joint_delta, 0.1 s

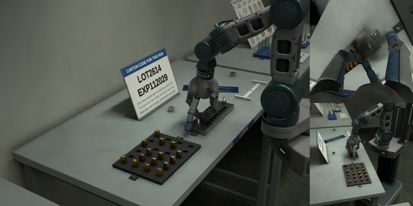R joints -33 69 -6 134 8 45 -1, 411 -101 946, 4 -14 -99, 77 -63 12, 9, tips 0 -14 156, 97 0 156, 0 14 157, -98 0 156. Torso joints 578. Base. Camera 706 1186 1604, -9 -90 -42, -99 11 -3

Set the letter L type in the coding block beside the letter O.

R521489526474490533495491t500525482i500500500m500459466r500500500
